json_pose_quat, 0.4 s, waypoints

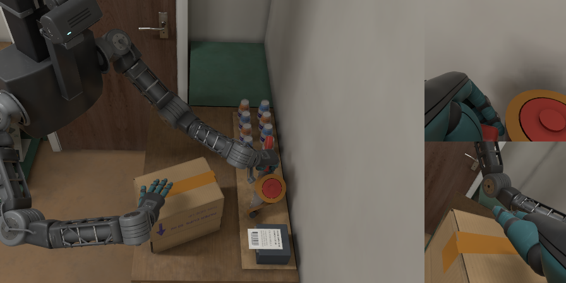R 526 -88 247, -10 21 -97, -38 89 23, 30, tips 55 104 75, 27 144 97, 4 154 101, -18 145 97. L 683 360 142, -5 25 -97, -47 -86 -20, 11, tips -5 -28 121, 20 -51 122, 5 -58 124, -12 -66 124. Base. Camera 1057 -552 1398, -37 54 -76, 79 61 5
{"right": {"position": [0.526, -0.088, 0.247], "rotation": [0.027, 0.201, -0.973, -0.111], "gripper": 0.030, "thumb": [0.055, 0.104, 0.075], "index": [0.027, 0.144, 0.097], "middle": [0.004, 0.154, 0.101], "ring": [-0.018, 0.145, 0.097]}, "left": {"position": [0.683, 0.360, 0.142], "rotation": [0.117, -0.962, 0.240, 0.053], "gripper": 0.011, "thumb": [-0.005, -0.028, 0.121], "index": [0.020, -0.051, 0.122], "middle": [0.005, -0.058, 0.124], "ring": [-0.012, -0.066, 0.124]}, "base": [0.000, 0.000, 0.000]}

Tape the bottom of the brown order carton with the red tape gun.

{"right": {"position": [0.525, -0.089, 0.247], "rotation": [0.027, 0.201, -0.973, -0.110], "gripper": 0.029, "thumb": [0.055, 0.104, 0.074], "index": [0.026, 0.143, 0.097], "ring": [-0.017, 0.145, 0.098]}, "left": {"position": [0.672, 0.371, 0.082], "rotation": [0.044, -0.975, 0.219, -0.003], "gripper": 0.001, "thumb": [0.003, -0.061, 0.110], "index": [0.020, -0.043, 0.119], "middle": [0.005, -0.049, 0.120], "ring": [-0.012, -0.052, 0.119]}}
